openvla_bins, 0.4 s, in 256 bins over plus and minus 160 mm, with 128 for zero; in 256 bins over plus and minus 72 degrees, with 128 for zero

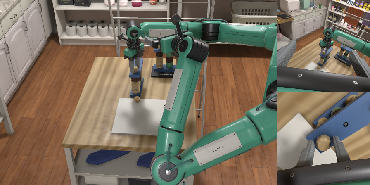R -19 -123 1855, 3 82 58, 55 -49 67, 39. L 84 -200 1313, -40 -34 85, 91 -28 31, 110. Base. Camera 1135, -3 -82 -58

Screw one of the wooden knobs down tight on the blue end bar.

128 128 128 125 60 80 90 128 128 128 128 128 128 255 128 128 128
